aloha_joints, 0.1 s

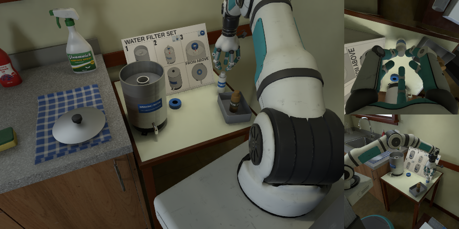R joints 36 63 56 0 61 -163, 629 -416 152, 0 1 -100, -60 80 1, 38, tips 0 -27 147, 26 -8 146, 16 22 147, -16 22 146, -25 -9 146. Torso joints 715. Base. Camera -35 282 741, 62 -38 -69, -55 -84 -4
[0.634, 1.098, 0.981, 0.003, 1.066, -2.848, 0.24, 0.000, -0.027, 0.147, 0.026, -0.008, 0.146, 0.016, 0.022, 0.147, -0.016, 0.022, 0.146, -0.025, -0.009, 0.146, 0.715, 0.000, 0.000, 0.000]

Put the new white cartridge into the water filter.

[0.633, 1.109, 0.977, 0.003, 1.058, -2.847, 0.24, 0.000, -0.026, 0.147, 0.026, -0.008, 0.147, 0.016, 0.021, 0.147, -0.015, 0.021, 0.147, -0.025, -0.008, 0.147, 0.714, 0.000, 0.000, 0.000]
